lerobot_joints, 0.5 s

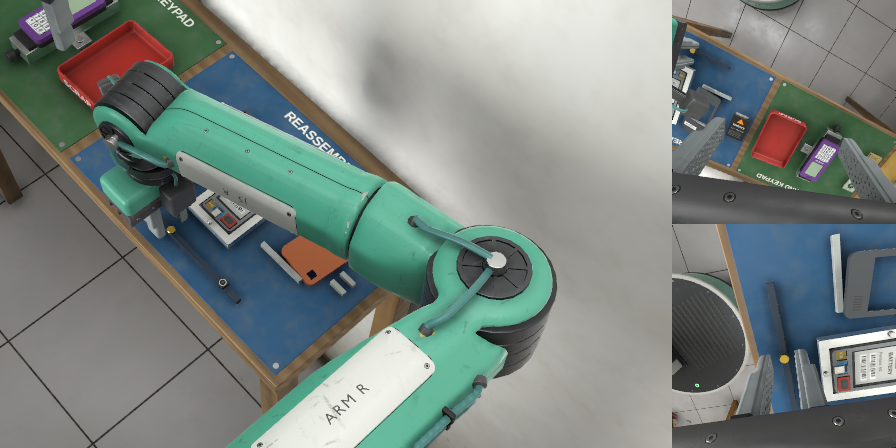R joints 87 21 -96 108 -95 84 14, 493 -9 32, 0 0 -100, 96 -29 0, 22. L joints 105 42 -88 108 105 -98 67, 532 176 232, 0 0 -100, 0 100 0, 110. Torso joints 547. Camera 122 -379 919, 46 19 -87, 48 -87 6
{"right_j1.pos": 87.1, "right_j2.pos": 21.2, "right_j3.pos": -96.3, "right_j4.pos": 107.8, "right_j5.pos": -95.1, "right_j6.pos": 83.7, "right_j7.pos": 14.1, "right_grip.pos": 20, "left_j1.pos": 105.4, "left_j2.pos": 42.4, "left_j3.pos": -88.2, "left_j4.pos": 108.5, "left_j5.pos": 104.6, "left_j6.pos": -97.8, "left_j7.pos": 67.2, "left_grip.pos": 100, "t1.pos": 547.1}

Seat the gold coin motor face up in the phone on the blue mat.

{"right_j1.pos": 86.5, "right_j2.pos": 21.1, "right_j3.pos": -96.7, "right_j4.pos": 107.5, "right_j5.pos": -95.8, "right_j6.pos": 83.2, "right_j7.pos": 14.0, "right_grip.pos": 20, "left_j1.pos": 105.4, "left_j2.pos": 42.4, "left_j3.pos": -88.2, "left_j4.pos": 108.5, "left_j5.pos": 104.6, "left_j6.pos": -97.8, "left_j7.pos": 67.2, "left_grip.pos": 100, "t1.pos": 547.1}
